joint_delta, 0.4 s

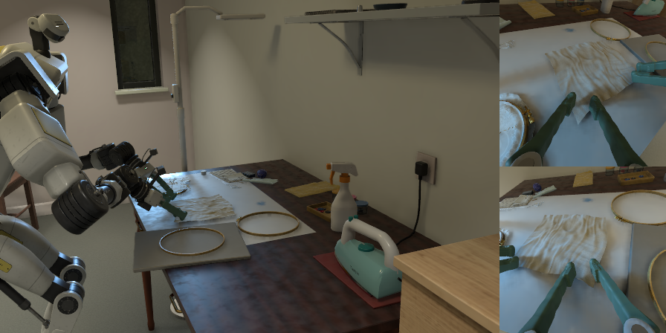R joints 62 46 -80 126 17 -60 -129, 523 -141 770, 71 29 -64, 37 -93 0, 30. L joints 29 15 -31 122 -17 -60 -159, 515 47 769, 63 -44 -65, -57 -82 0, 29. Torso joints 375. Camera 335 -1779 1379, 25 93 -27, 96 -27 -3

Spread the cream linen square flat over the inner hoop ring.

R493496493483518517487500 L519533457484538522516500
